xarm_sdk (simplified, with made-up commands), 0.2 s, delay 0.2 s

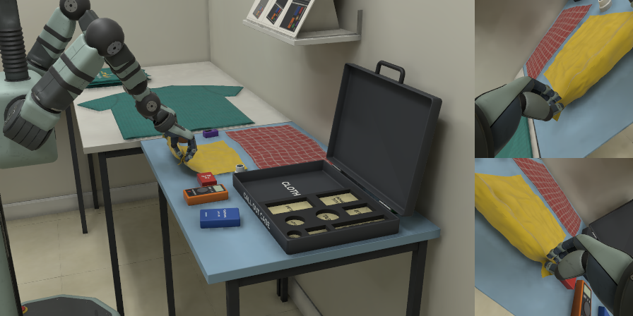R 485 -101 859, -2 0 -100, 100 -1 -2, 0, tips 12 35 102, 18 48 105, 3 47 103, -10 44 102. L 481 107 863, -2 -1 -100, -100 1 2, 0, tips 13 -35 103, 18 -47 105, 4 -46 104, -11 -43 102. Base. Camera 144 -1671 1484, 29 88 -37, 95 -32 -2
right.set_servo_cartesian([485.0, -101.4, 859.3, -179.0, 0.1, 89.5])
right.set_gripper_position(1)
right.move_thumb(12.2, 35.0, 101.9)
right.move_index(18.1, 48.3, 105.2)
right.move_middle(3.2, 47.1, 103.3)
right.move_ring(-10.0, 44.0, 101.8)
left.set_servo_cartesian([481.0, 107.3, 863.5, 179.1, -0.5, -90.3])
left.set_gripper_position(0)
left.move_thumb(13.4, -35.4, 102.6)
left.move_index(18.0, -46.9, 105.0)
left.move_middle(3.9, -46.1, 103.9)
left.move_ring(-10.5, -42.7, 102.2)
base.move(0.0, 0.0, 0.0)

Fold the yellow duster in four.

right.set_servo_cartesian([512.0, -102.3, 871.7, -175.6, 0.0, 89.5])
right.set_gripper_position(0)
right.move_thumb(14.0, 43.7, 98.7)
right.move_index(17.1, 39.1, 101.9)
right.move_middle(3.3, 46.3, 102.8)
right.move_ring(-10.0, 43.9, 101.9)
left.set_servo_cartesian([510.9, 107.7, 876.6, 175.6, -0.5, -90.4])
left.move_thumb(14.3, -46.9, 97.6)
left.move_index(16.8, -38.9, 101.6)
left.move_middle(4.0, -44.8, 103.0)
left.move_ring(-10.5, -42.6, 102.2)
base.move(-0.1, 0.0, 0.0)
